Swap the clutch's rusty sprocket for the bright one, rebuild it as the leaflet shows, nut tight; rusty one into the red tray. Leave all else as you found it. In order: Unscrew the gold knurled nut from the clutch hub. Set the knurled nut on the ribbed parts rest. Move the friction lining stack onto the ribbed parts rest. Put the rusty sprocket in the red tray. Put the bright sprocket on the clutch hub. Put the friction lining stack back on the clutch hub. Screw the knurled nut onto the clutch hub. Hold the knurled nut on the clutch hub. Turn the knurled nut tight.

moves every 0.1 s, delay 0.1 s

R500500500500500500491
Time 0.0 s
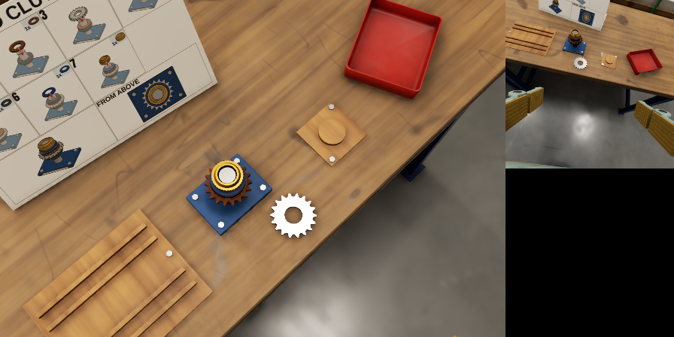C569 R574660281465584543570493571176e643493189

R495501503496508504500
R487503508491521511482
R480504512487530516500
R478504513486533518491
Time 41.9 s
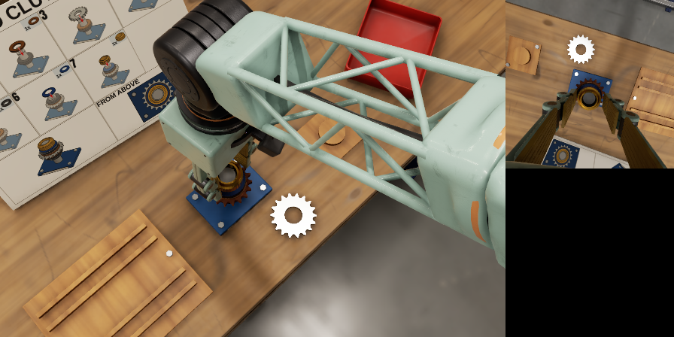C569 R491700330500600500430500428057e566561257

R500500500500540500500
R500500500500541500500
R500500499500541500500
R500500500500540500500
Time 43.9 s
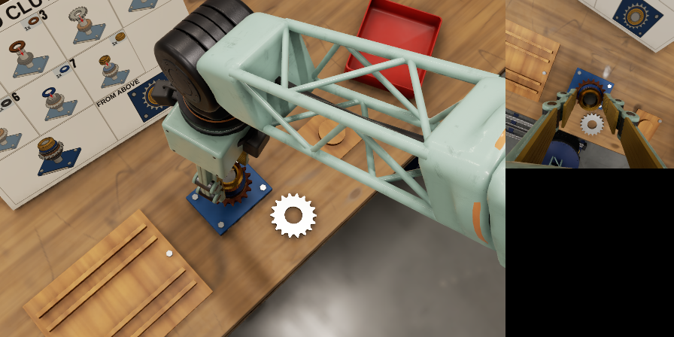C569 R491700330500600500553500585057e566561256

R500500500500499500460
R500500500500500500460
R500500500500500500460
R500500499500500500490
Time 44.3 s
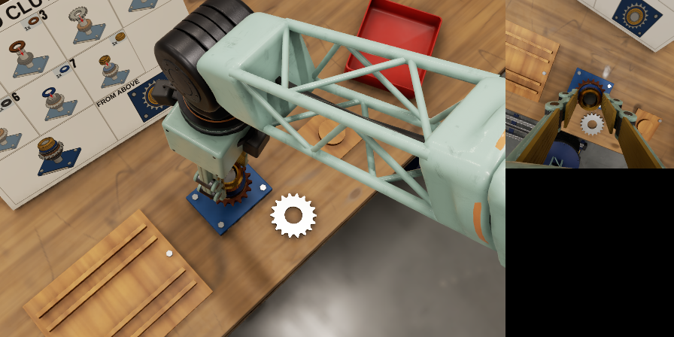C569 R491700330500600500553500585049e566561256

R500500499500500500490
R500500500499500500490
hold
hold
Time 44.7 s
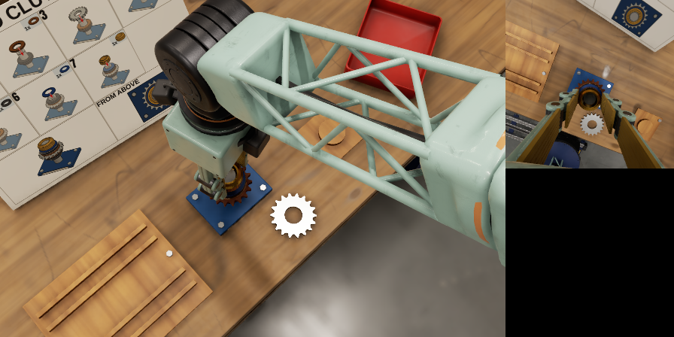C569 R491700330500600500553500585049e566561257

hold
hold
R500500499500482500500
R500500499500465500500
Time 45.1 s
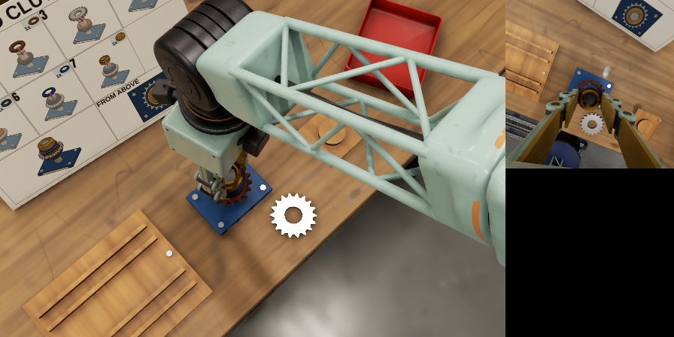C569 R491700330500600500553500585049e566561257

R500500499500459500500
R500500500500459500500
R500500500500459500500
R500499500500459500500
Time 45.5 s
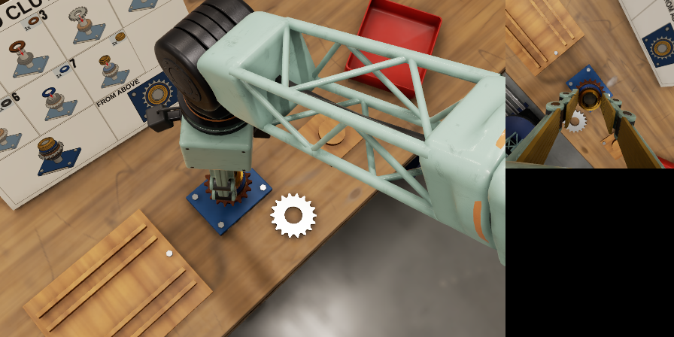C569 R491700330500600500499500600049e566561257

R500499500500459500500
R500499500500459500500
R500499500500458500500
R500499500500458500500
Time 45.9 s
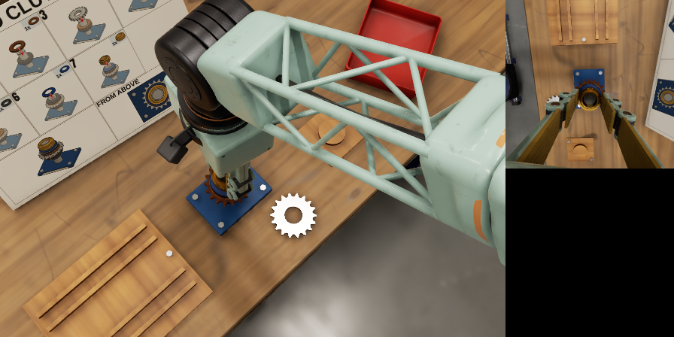C569 R491700330500600500440500580049e566561257

R500499500500459500500
R500499500500459500500
R500498500500459500500
R499498500500459500500
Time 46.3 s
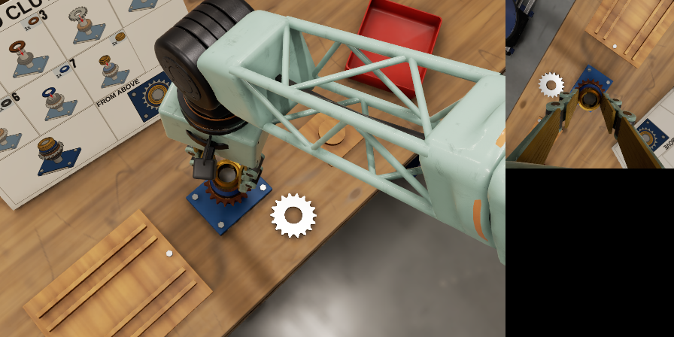C569 R492700330500600500404500530049e566561257

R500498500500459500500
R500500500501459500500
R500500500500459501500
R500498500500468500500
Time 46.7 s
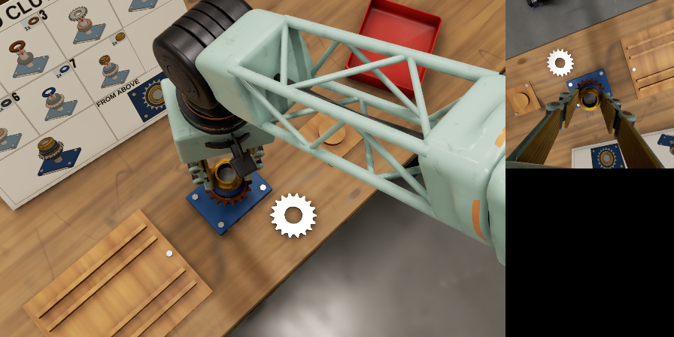C569 R491700330500600500405500468049e566561257

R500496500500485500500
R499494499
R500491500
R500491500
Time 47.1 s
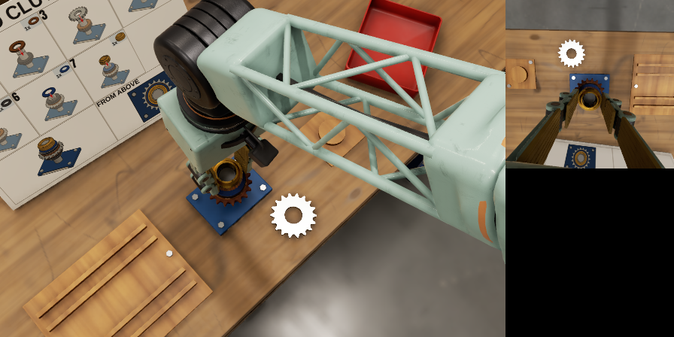C569 R491698330500600500418500442049e567560256

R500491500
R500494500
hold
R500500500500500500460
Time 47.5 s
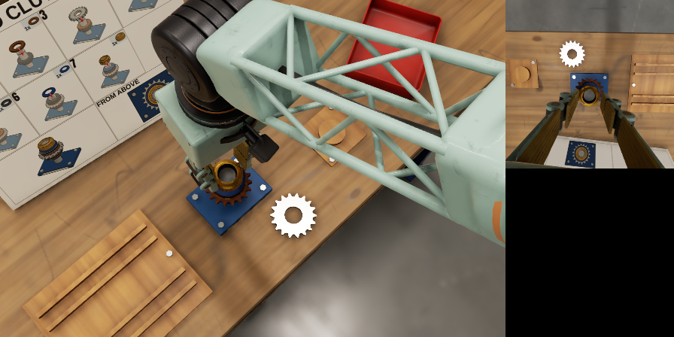C569 R491694330500600500418500442043e568559255

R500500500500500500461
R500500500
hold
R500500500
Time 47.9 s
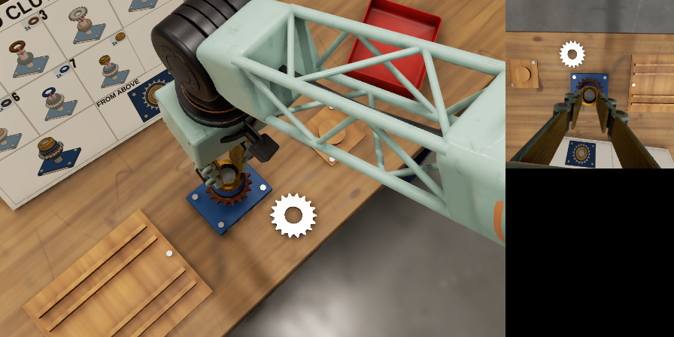C569 R491694330500600500418500442025e568559255

hold
R500500500500500500540
R500500500500500500540
R500500500500500500540
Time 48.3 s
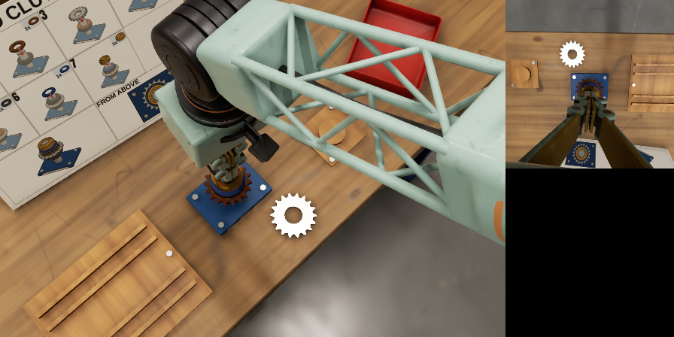C569 R491694330500600500418500442000e568559255

R500500500500500500540
R500500500500500500540
hold
hold
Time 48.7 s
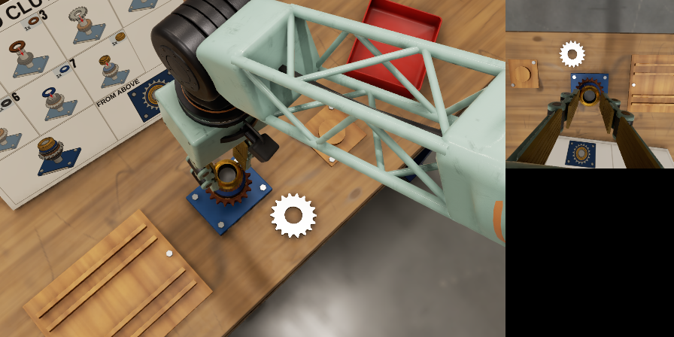C569 R491694330500600500418500442052e568559255

hold
hold
hold
R500508500
R500516500
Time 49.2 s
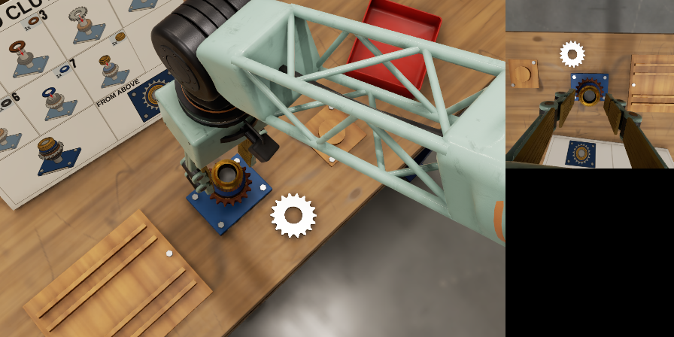C569 R491694330500600500418500442064e568558255

R500516500
R500510500
hold
hold
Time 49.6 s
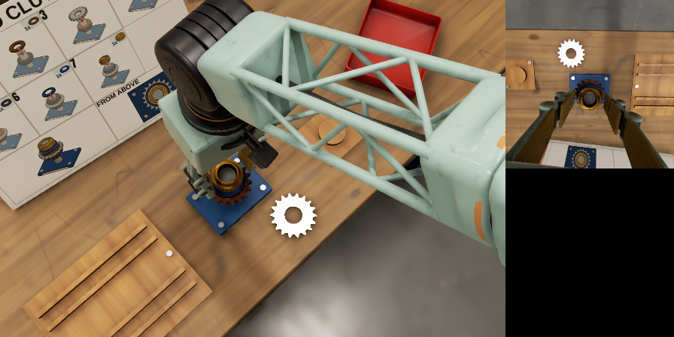C569 R491700330500600500418500442064e566561257

hold
R500499500500500500460
R500500500500500500460
R500500500500500500460
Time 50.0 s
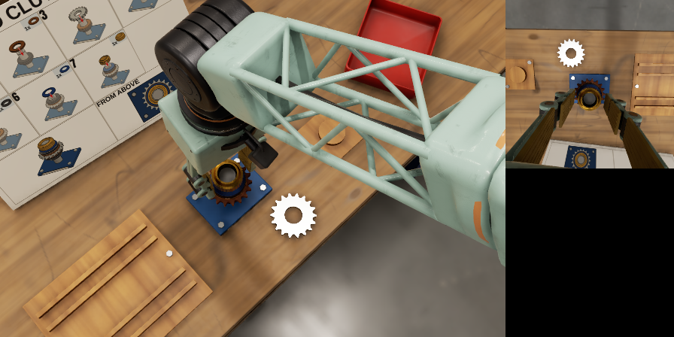C569 R491700330500600500418500442064e566561257

hold
R500500500500500500460
R500500500500500500490
R500500500500500500490
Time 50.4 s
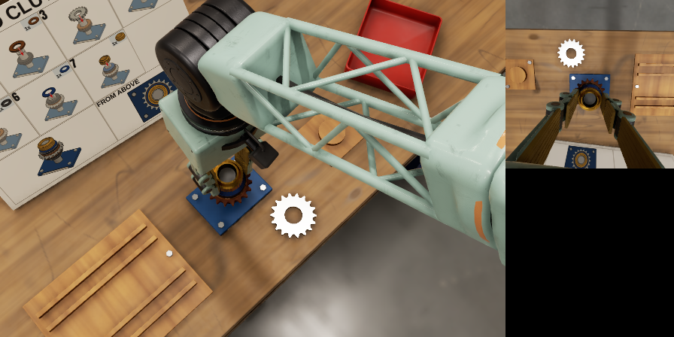C569 R492700330500600500418500442048e567561257

R499500500500500500490
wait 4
R500498500
R500496500
R499492500
R499489500
R499484500
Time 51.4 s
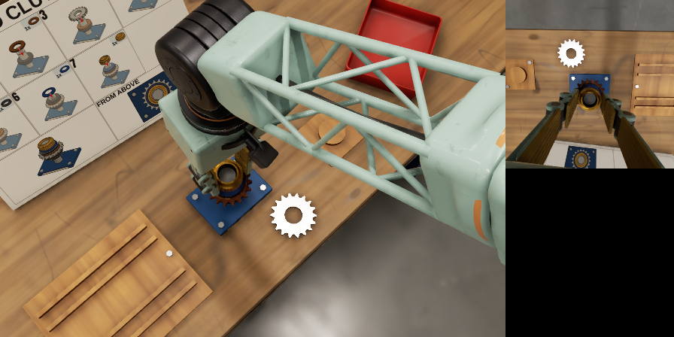C569 R492700330500600500418500442048e567561256

R500485500
R501494500
hold
R500500500
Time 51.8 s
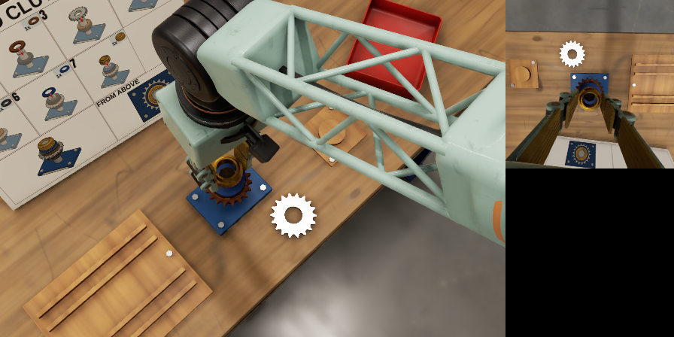C569 R492695330500600500418500442048e568559255

hold
R498499499500502500500
R492494495500511500500
R484490491500521500500
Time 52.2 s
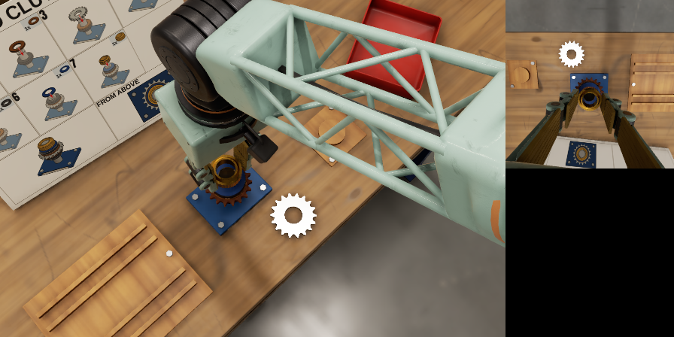C569 R491695330500600500416500445048e568559255

R476491486500528499500
R471496483500532499500
R469501482500534500500
R469502482500535501500
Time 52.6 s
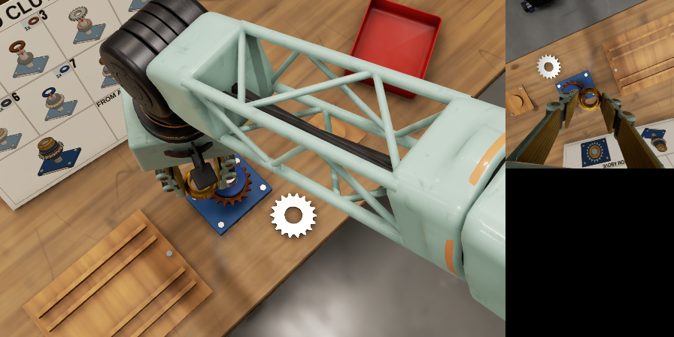C569 R480692324501600500401501486048e562561252

R469505482500535501500
R469509482500534501500
R470512483500534501500
R471514484500534501500
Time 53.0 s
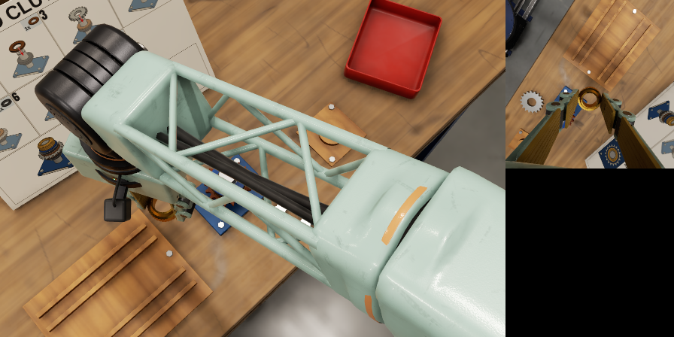C569 R467695316501600500407501538048e554567248

R473518485500535501500
R476521485501535501500
R479526488501534501500
R483530490500534502500
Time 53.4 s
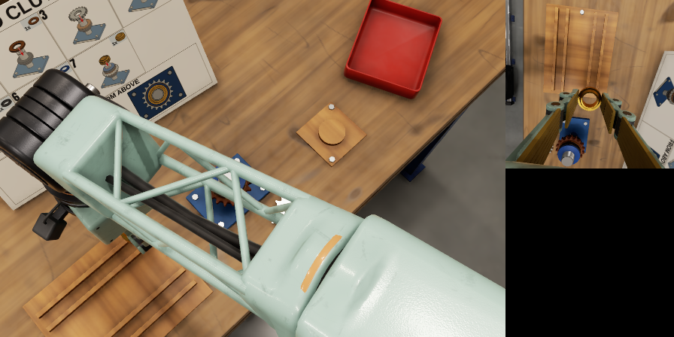C569 R456703310501600500439501579048e546576246

R488532494500534502500
R494530496500531501500
R498523499501519501500
R500515500
